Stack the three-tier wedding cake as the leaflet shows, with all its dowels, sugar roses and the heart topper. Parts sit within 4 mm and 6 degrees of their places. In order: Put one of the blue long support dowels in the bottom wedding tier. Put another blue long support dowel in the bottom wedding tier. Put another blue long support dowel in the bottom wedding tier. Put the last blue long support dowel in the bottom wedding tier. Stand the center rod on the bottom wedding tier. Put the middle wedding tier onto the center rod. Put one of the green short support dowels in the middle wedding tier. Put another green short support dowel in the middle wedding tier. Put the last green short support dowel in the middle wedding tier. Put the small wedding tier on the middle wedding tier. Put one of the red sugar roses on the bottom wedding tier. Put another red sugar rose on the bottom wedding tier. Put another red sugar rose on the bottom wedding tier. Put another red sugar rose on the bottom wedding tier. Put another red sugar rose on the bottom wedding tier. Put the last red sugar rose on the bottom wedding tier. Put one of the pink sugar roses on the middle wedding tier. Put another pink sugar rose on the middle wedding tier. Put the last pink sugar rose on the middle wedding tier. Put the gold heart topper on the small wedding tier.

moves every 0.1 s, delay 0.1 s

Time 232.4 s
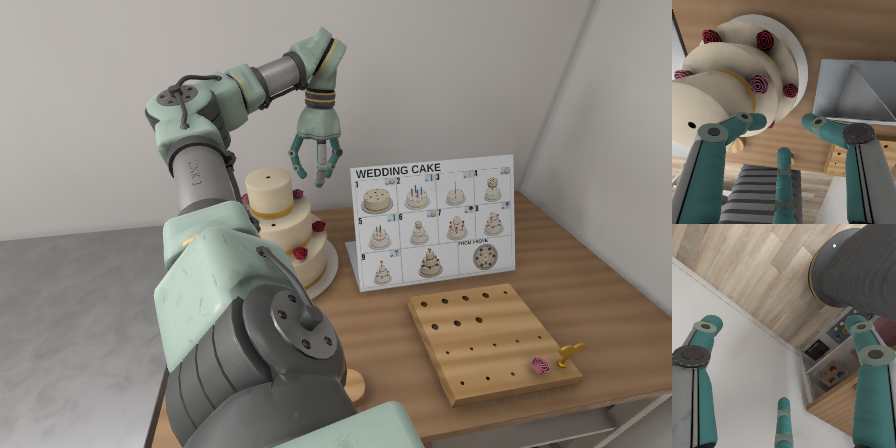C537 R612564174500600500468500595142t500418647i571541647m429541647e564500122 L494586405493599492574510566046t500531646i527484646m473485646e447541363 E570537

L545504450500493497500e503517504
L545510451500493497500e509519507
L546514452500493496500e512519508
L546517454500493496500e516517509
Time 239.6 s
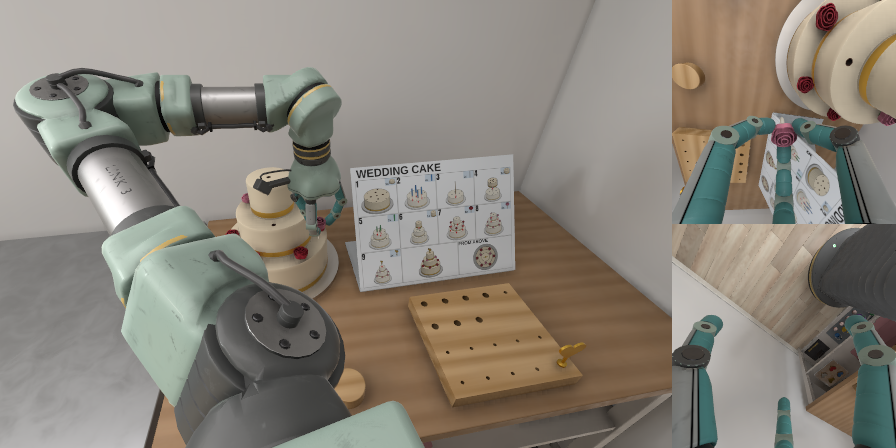C537 R612564174500600500468500595142t500418647i571541647m429541647e564500122 L489593377502599513420493560024t500519647i517490646m482489647e422533344 E570537

L446491524501483500500
L454496520500485500500
L468504514500489501500
L481510509500493501500
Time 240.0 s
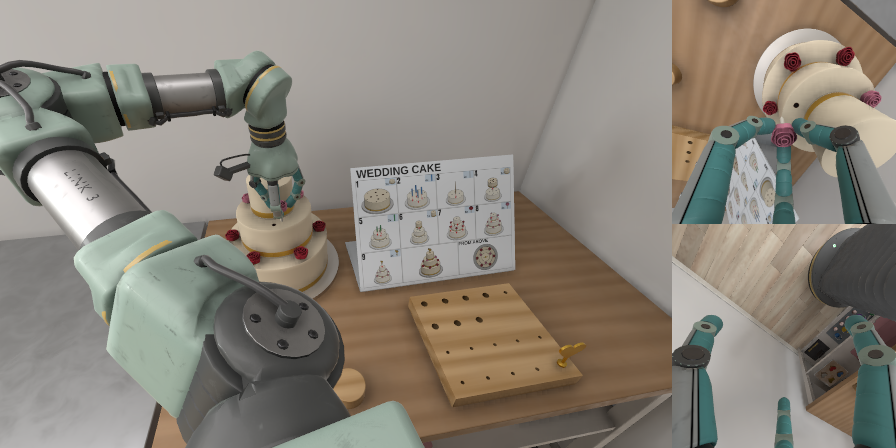C537 R612564174500600500468500595142t500418647i571541647m429541647e565500122 L471590386499599514409493542024t500519647i517490646m482489647e415530335 E570537

L492509504
hold
hold
hold
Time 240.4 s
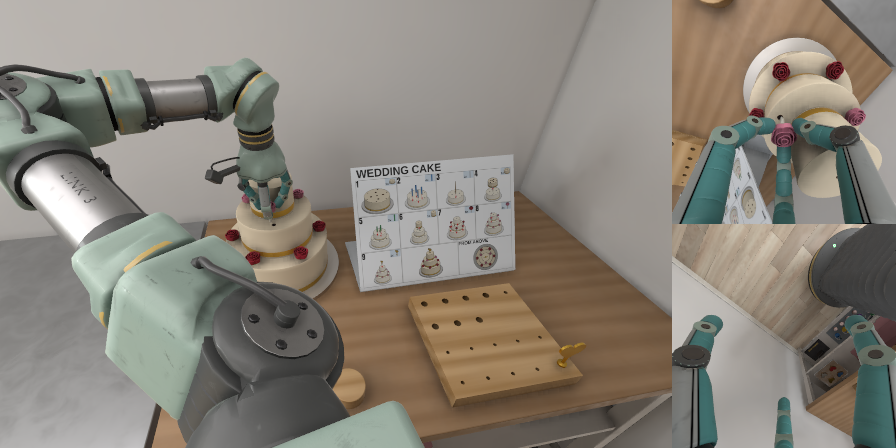C537 R612564174500600500468500595142t500418647i571541647m429541647e565500122 L466593389498599513407493536024t500519647i517490646m482489647e414531334 E570537

hold
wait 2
L500499498
Li493502497
hold
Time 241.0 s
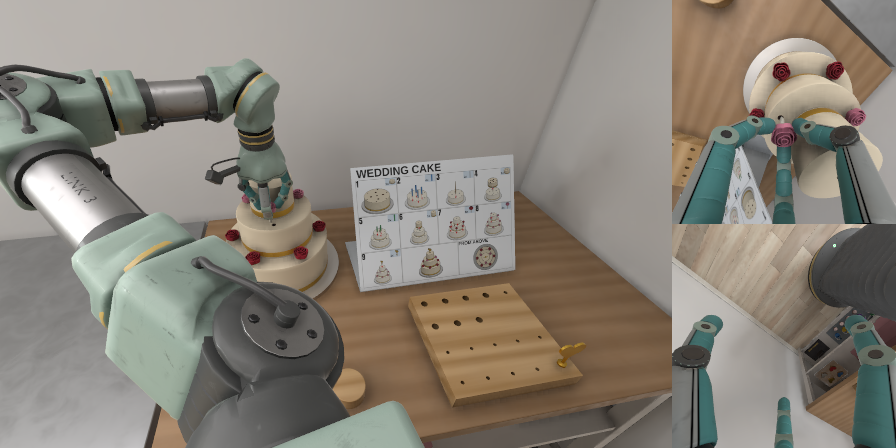C537 R612564174500600500468500595142t500418647i571541647m429541647e564500122 L466593388497599514407493536024t500519647i517490646m482489647e415531334 E570537

hold
L501499500
L502500502500500499500
L503502502
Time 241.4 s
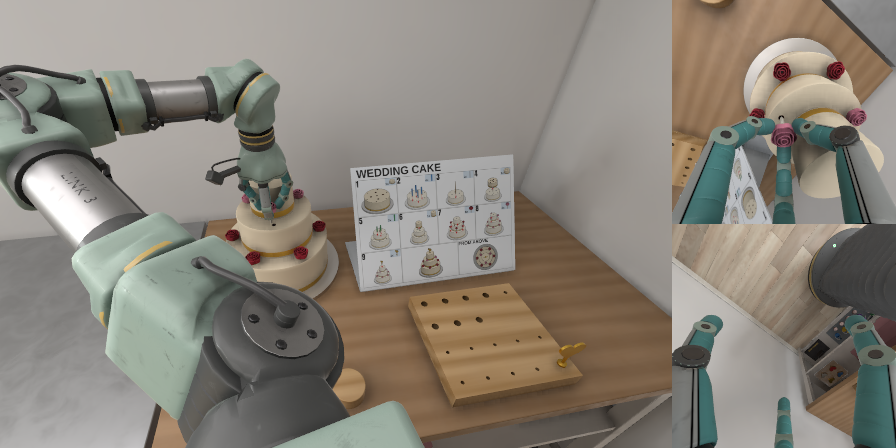C537 R612564174500600500468500595142t500418647i571541647m429541647e564500122 L466593389497599514407493536024t500519647i517489646m482489647e415531334 E570537

L502505501
L501508500i493504497m508506496e500508504
L500511500m509506496
L499515499
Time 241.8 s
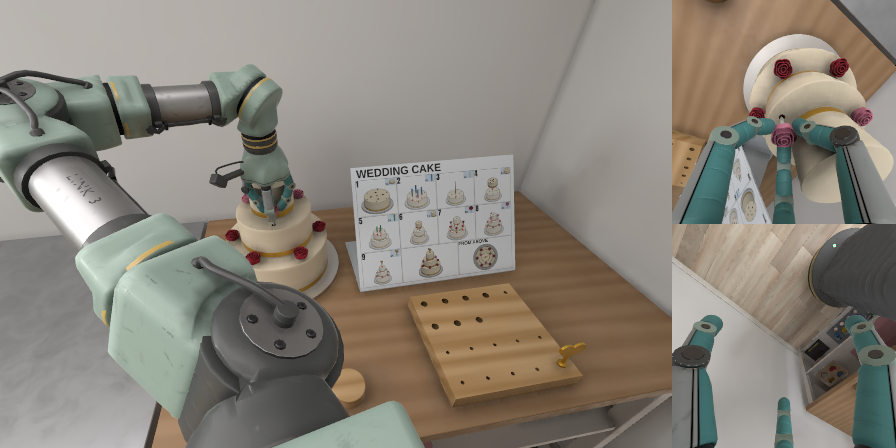C537 R612564174500600500468500595142t500418647i571541647m429541647e564500122 L467596389498599513407493536024t500519647i517490646m482489647e415532335 E570537

L499517499
L499512498
hold
hold
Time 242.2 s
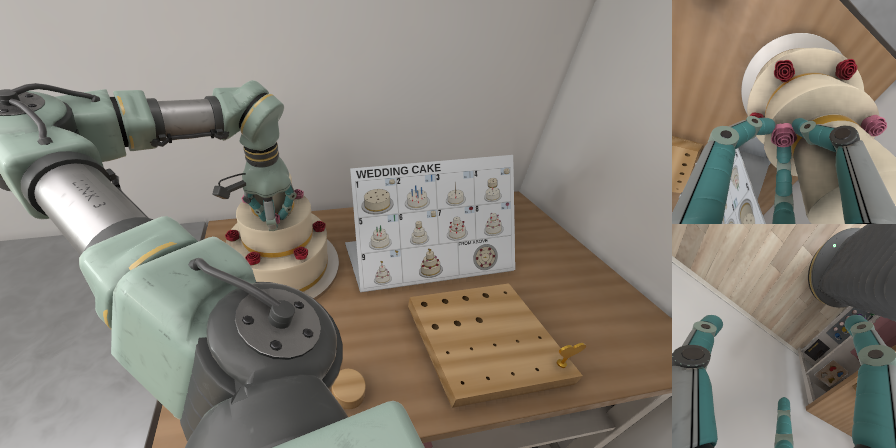C537 R612564174500600500468500595142t500418647i571541647m429541647e565500122 L467601389498599513407493536024t500519647i517490646m482489647e415535336 E570537

hold
Lt500495498i494503498m507505497
Lt500498499i498501499m502502499
L499498499t500501500i501500500m499500500
L499496499t500502500i502499500m498499500
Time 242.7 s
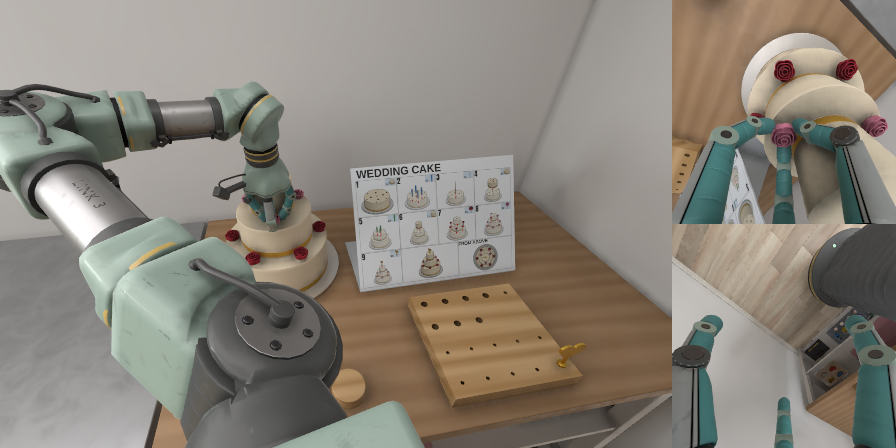C537 R612564174500600500468500595142t500418647i571541647m429541647e565500122 L467601389498599513407493536024t500519647i517490646m482489647e414536336 E570537

L500488497t500503500i503498500m497498500
L501479495t500504500i504498500m497498500
L505476491500502500500t500510500i508495500m493496500
L511479486500503500500i507496500
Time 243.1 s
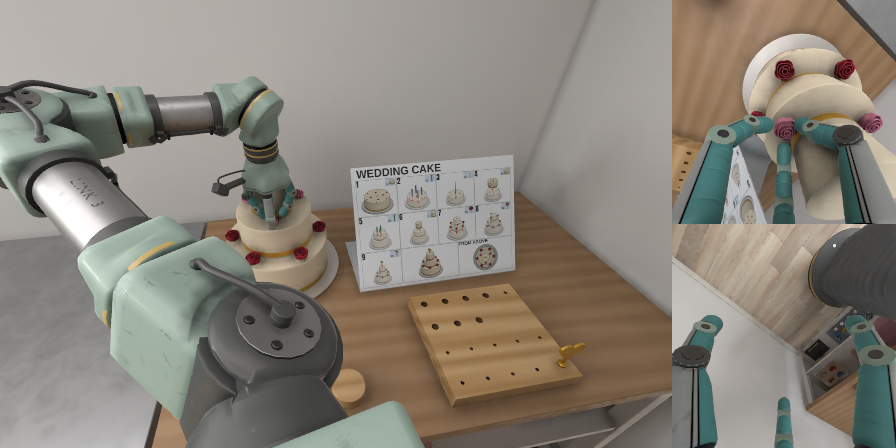C537 R612564174500600500468500595142t500418647i571541647m429541647e565500122 L467598389498599513407493536031t500523647i520488646m479488647e415534336 E570537

L525487480500506500500
L539494476499508500500e512502516
L551502474498511500500
L557508474498512500500
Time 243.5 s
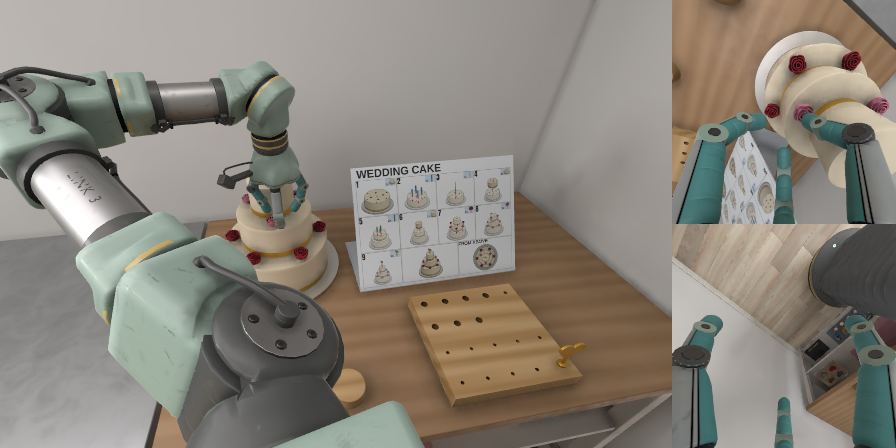C537 R612564174500600500468500595142t500418647i571541647m429541647e565500123 L477593382499599513410493543047t500531647i527484646m473484647e418532340 E570537

L559512474498512500500
L560513474498512499500
L559514475498512499500
L560514475498512499500
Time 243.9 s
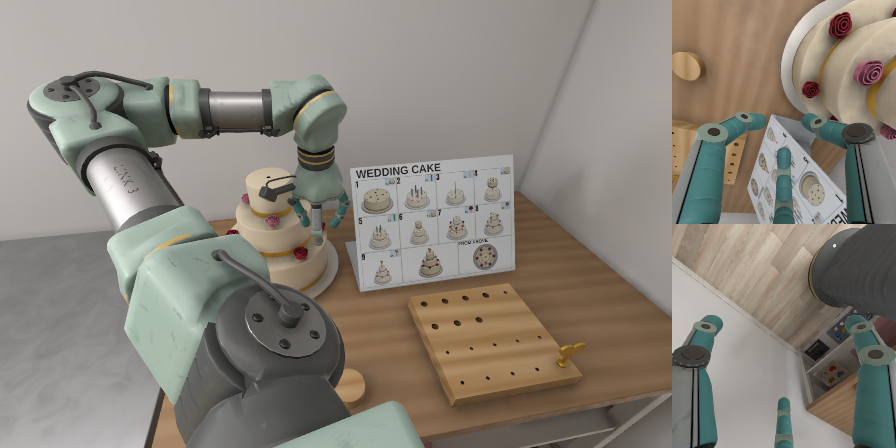C537 R612564174500600500468500595142t500418647i571541647m429541647e564500122 L495596373500599511416494555047t500531647i527484646m473484647e427535349 E570537

L560514476499513500500
L560514476499513500500
L560514476498513500500
L560514476498512500500
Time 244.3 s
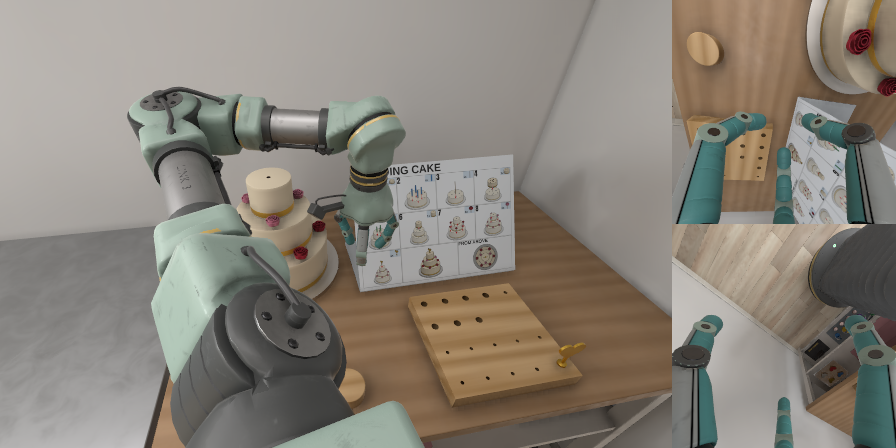C537 R612564174500600500468500595142t500418647i571541647m429541647e564500122 L516602365501600509426495567047t500531647i527484646m473484647e445544363 E570537

L560514476498512500500
L560513476499513500500e573547517
L561512476499513500500
L561511476499513500500
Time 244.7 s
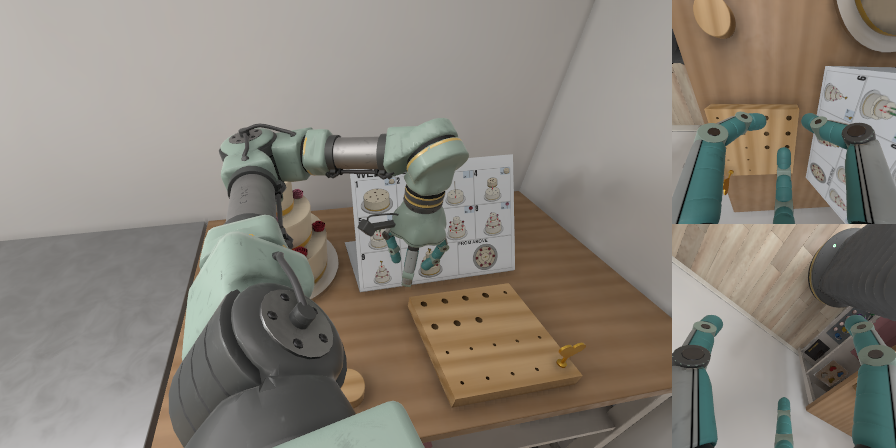C537 R611564174500600500468500595142t500418647i571541647m429541647e564500122 L537607356502600506437496578047t500531647i527484646m473484647e470561371 E570537

L561510475498513500500
L561510475498513500500
L561510475499514501500e568509490
L561509475499514501500e567504486
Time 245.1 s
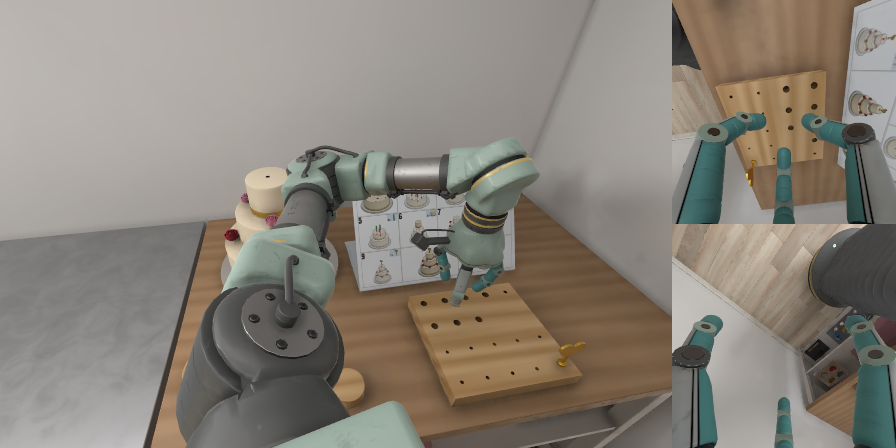C537 R611563174500600500468500595142t500418647i571541647m429541647e563500122 L562612346502600503452498588047t500531647i527484646m473484647e501570370 E570537

L560508476499514500500
L560508475499513500500
L560508475499513500500e561496476
L560508475499514501500
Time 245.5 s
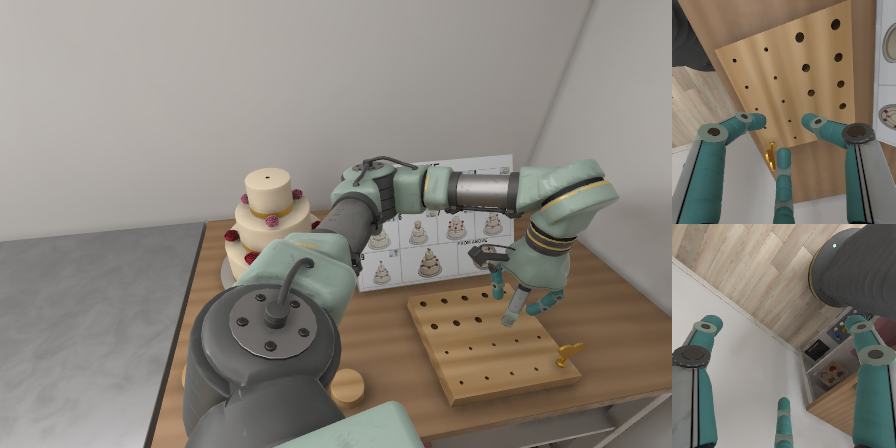C537 R611564174500600500468500595142t500418647i571541647m429541647e563500122 L583616337501600502467499595047t500531647i527484646m473484647e522571363 E570537

L555508477499513500500
L547510479499511500500
L532513485499508500500
L518514492500505500500
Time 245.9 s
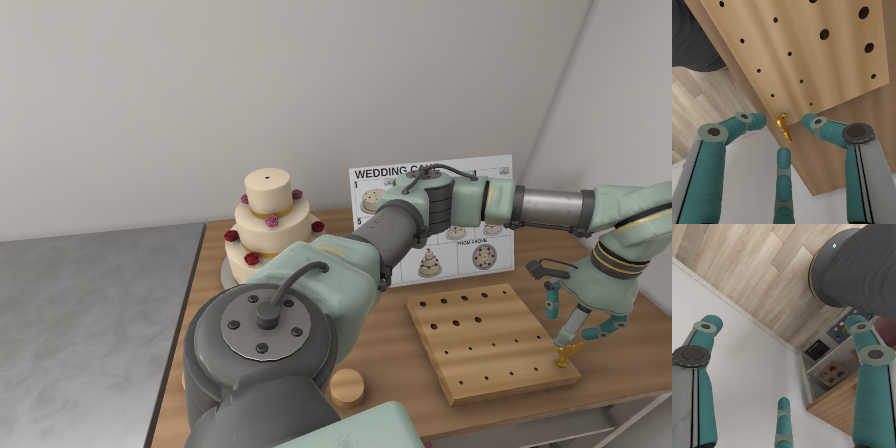C537 R611564174500600500468500595142t500418647i571541647m429541647e563500122 L602620329500600500482500598047t500531647i527484646m473484647e538570354 E570537

L507511497
L501505499500501499500
L499500500
hold
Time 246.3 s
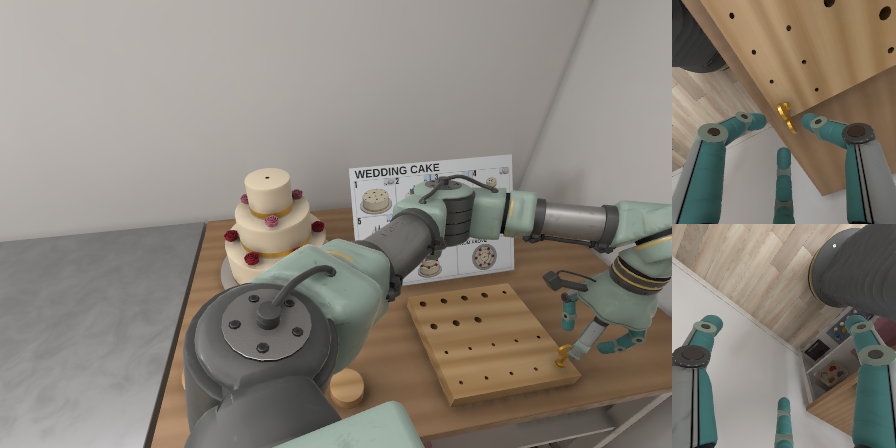C537 R611564174500600500468500595142t500418647i571541647m429541647e563500122 L605623327500600500485500599047t500531647i527484646m473484647e540572352 E570537

hold
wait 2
L498499501
hold
hold
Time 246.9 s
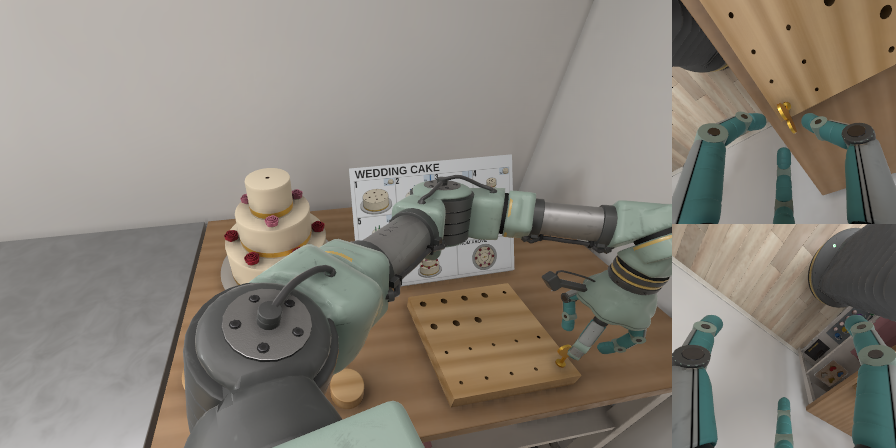C537 R611564174500600500468500595142t500418647i571541647m429541647e563500122 L605623327500600500485500599047t500531647i527484646m473484647e540572352 E570537

hold
L499506500t500495500i497502500m504503500
L500514500i496502500m505503500
L500520500t500495500i496502500m505503500
L499520500t500495500i496502500m505503500
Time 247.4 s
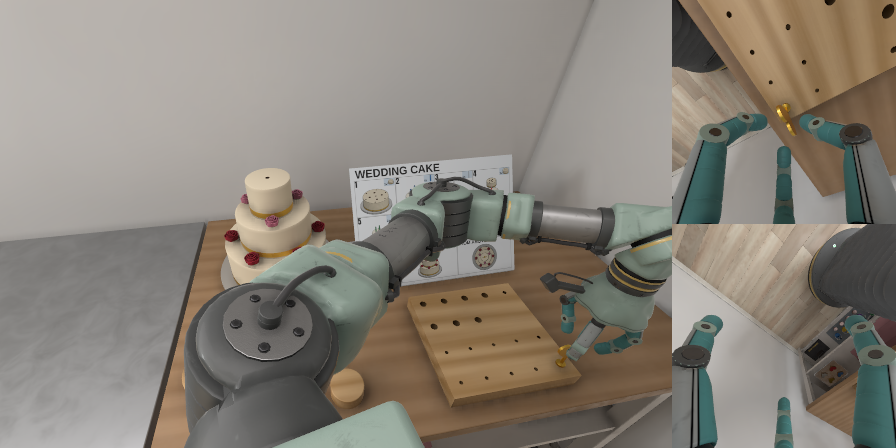C537 R611564174500600500468500595142t500418647i571541647m429541647e563500122 L605626328500600500485500599039t500527647i525486646m476486647e539575352 E570537

L499513500t500495500i496502500m505503500
Lt500495500i496503500m505503500
L499500500t500495500i496503500m505503500
Lt500495500i496503500m505503500
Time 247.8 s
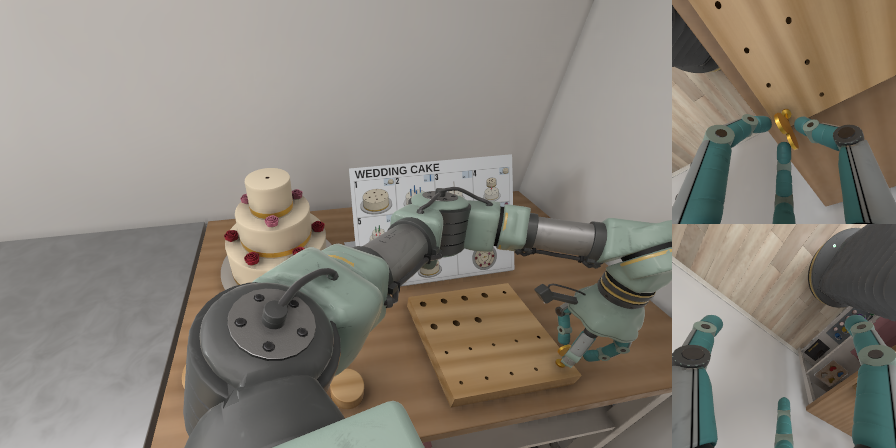C537 R611564174500600500468500595142t500418647i571541647m429541647e563500122 L605631327500600500485500599029t500522647i521488646m481489647e539577351 E570537

Lt500495500i496502500m505503500
Lt500495500i496502500m505503500
Lt500495500i496502500m505503499
Lt500495500i496502500m506503499
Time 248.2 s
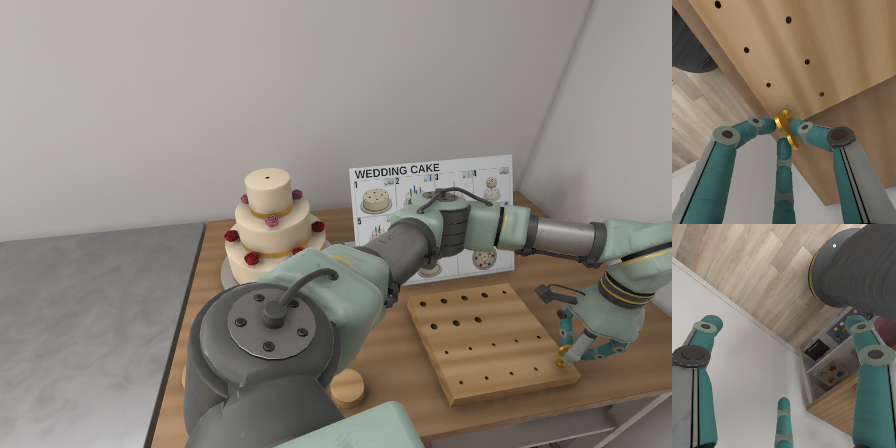C537 R611564174500600500468500595142t500418647i571541647m429541647e563500122 L605631328500600500485500599017t500516647i516491647m487493647e539577351 E570537

Lt500495500i496502500m505503500
Lt500495500i496503500m504502500
L499498500t500500499i495503500m500500499
Li495503500m499500499
